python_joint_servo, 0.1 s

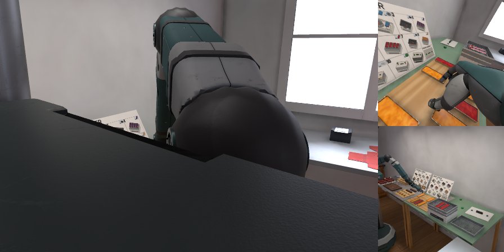R joints -51 65 82 -11 40, 477 569 124, -15 43 -89, 94 34 0, 34, tips 15 13 124, 15 81 126, 6 43 74. Torso joints 832. Base. Camera -135 -114 548, 74 63 -26, 65 -76 2
arm.servo_j([-0.891, 1.128, 1.423, -0.192, 0.699])
arm.gripper.move(0.034)
arm.move_thumb(0.015, 0.013, 0.124)
arm.move_index(0.015, 0.081, 0.126)
arm.move_middle(0.006, 0.043, 0.074)
torso.move(0.832)
base.move(0.000, 0.000, 0.000)

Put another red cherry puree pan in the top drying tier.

arm.servo_j([-0.822, 1.175, 1.384, -0.170, 0.630])
arm.move_thumb(0.015, 0.012, 0.124)
